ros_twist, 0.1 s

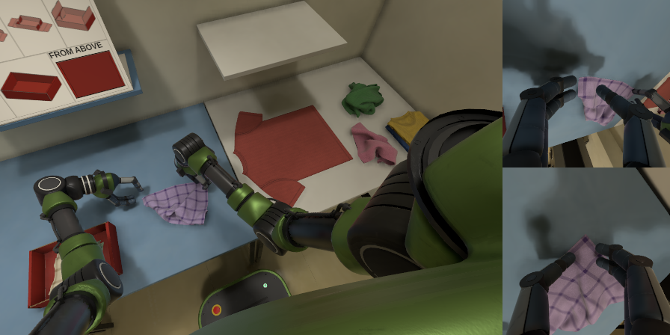R 546 -19 24, -21 -15 -97, -78 -56 26, 29, tips 0 -25 146, 12 22 147, -12 22 146. L 590 213 44, -8 -46 -88, 30 -86 42, 28, tips 0 23 146, 12 -22 147, -12 -22 147. Base. Camera 95 -26 842, 46 -21 -86, -41 -91 0

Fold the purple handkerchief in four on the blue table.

right_twist: {linear: {x: 0.005, y: -0.039, z: -0.004}, angular: {x: -0.02, y: 0.00, z: -0.12}}
right_gripper: {position: 0.030}
right_thumb: {thumb_x: 0.000, thumb_y: 0.016, thumb_z: -0.001}
right_index: {index_x: 0.000, index_y: 0.000, index_z: 0.000}
right_middle: {middle_x: 0.000, middle_y: 0.000, middle_z: 0.000}
left_twist: {linear: {x: 0.000, y: 0.000, z: 0.000}, angular: {x: 0.00, y: 0.00, z: 0.00}}
left_gripper: {position: 0.028}
left_thumb: {thumb_x: 0.000, thumb_y: 0.000, thumb_z: 0.000}
left_index: {index_x: 0.000, index_y: 0.000, index_z: 0.000}
left_middle: {middle_x: 0.000, middle_y: 0.000, middle_z: 0.000}
cmd_vel: {linear: {x: 0.000, y: 0.000}, angular: {z: 0.00}}
